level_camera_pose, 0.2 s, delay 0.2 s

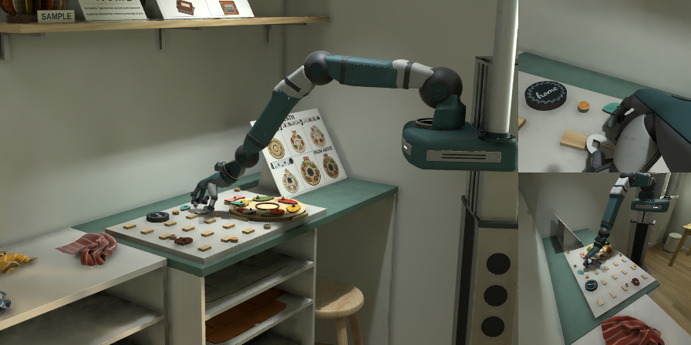R -186 642 2127, -33 90 -28, -63 1 78, 24, tips 16 20 106, 16 74 108, 6 44 74. Base. Camera 676, 0 24 97, 100 0 0
R454660782467590472437501578024t500500500i500500500m500500500 B500500500

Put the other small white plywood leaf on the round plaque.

R453665782467590472437501578024t500500501m500500499
